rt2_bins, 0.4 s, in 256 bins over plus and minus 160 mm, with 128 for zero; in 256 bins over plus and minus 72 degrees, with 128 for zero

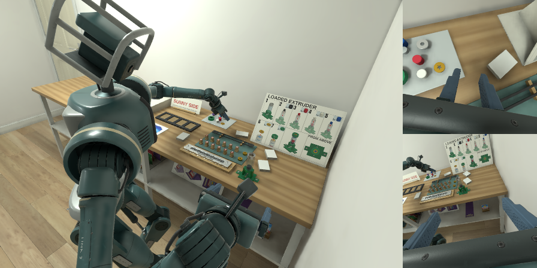R 370 -353 1129, 54 73 -41, 78 -62 -7, 110. L 562 510 896, 59 17 -79, 28 -96 0, 34. Base. Camera 219 -679 1510, 14 84 -52, 99 -13 4

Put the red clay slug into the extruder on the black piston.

0 128 128 128 128 128 128 0 126 196 114 128 129 135 177 128 128 128
